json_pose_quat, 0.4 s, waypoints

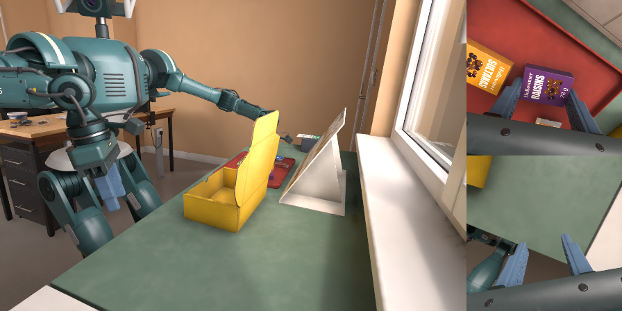R 369 -306 139, 17 14 -98, 59 -81 -2, 48. L 506 267 19, 1 0 -100, 35 -94 1, 59. Base. Camera 765 -640 380, -38 87 -30, 91 41 3
{"right": {"position": [0.369, -0.306, 0.139], "rotation": [0.042, -0.946, -0.306, -0.102], "gripper": 0.048}, "left": {"position": [0.506, 0.267, 0.019], "rotation": [0.003, 0.984, 0.180, 0.004], "gripper": 0.059}, "base": [0.000, 0.000, 0.000]}

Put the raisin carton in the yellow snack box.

{"left": {"position": [0.505, 0.266, 0.052], "gripper": 0.051}}
